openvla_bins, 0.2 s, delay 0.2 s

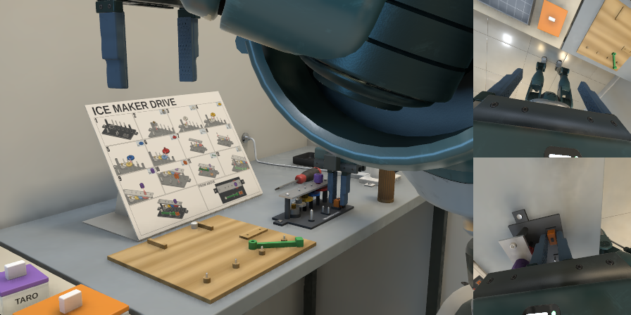R 239 97 1185, 1 98 22, 76 14 -64, 19. L -89 -93 557, 1 98 21, 51 -19 84, 110. Base. Camera 1226, -1 -98 -21

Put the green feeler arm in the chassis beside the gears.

128 122 127 128 128 128 43 128 128 128 128 128 128 255 128 128 128
